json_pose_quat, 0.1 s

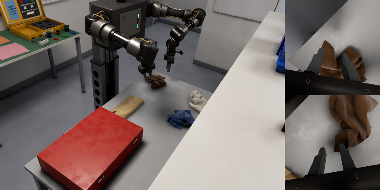R 305 9 100, 3 27 -96, 43 87 26, 30. L 345 219 97, -1 -3 -100, 62 -78 1, 39. Base. Camera 1027 -1113 941, -45 66 -60, 80 60 7
{"right": {"position": [0.305, 0.009, 0.100], "rotation": [0.014, -0.220, -0.966, -0.136], "gripper": 0.030}, "left": {"position": [0.345, 0.219, 0.097], "rotation": [0.011, 0.944, 0.331, -0.009], "gripper": 0.039}, "base": [0.000, 0.000, 0.000]}

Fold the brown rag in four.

{"right": {"position": [0.292, 0.030, 0.087], "rotation": [0.010, -0.149, -0.977, -0.151], "gripper": 0.027}, "left": {"position": [0.336, 0.215, 0.085], "rotation": [0.007, 0.960, 0.281, -0.009]}}
